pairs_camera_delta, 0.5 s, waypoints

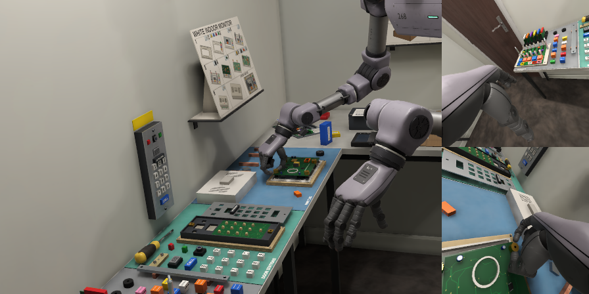R 187 93 1874, 11 95 30, -91 22 -36, 10, tips 14 28 109, 22 62 110, 5 44 74, -11 40 66, -27 38 60. L 257 159 1005, 11 95 30, 93 -21 31, 96, tips 15 12 123, 26 -105 124, 5 -106 125, -16 -106 122, -40 -102 103. Base. Camera 706, -11 -95 -30

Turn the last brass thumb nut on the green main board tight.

R: position x=+9 y=+3 z=-12 rotation rx=+0.0 ry=+0.0 rz=+0.1 grip=-3 thumb thumb_x=+4 thumb_y=+3 thumb_z=-1 index index_x=+0 index_y=+0 index_z=+0 middle middle_x=+0 middle_y=+0 middle_z=-1 ring ring_x=+0 ring_y=+0 ring_z=+0 little little_x=+0 little_y=+0 little_z=+0 | L: position x=+0 y=+0 z=+0
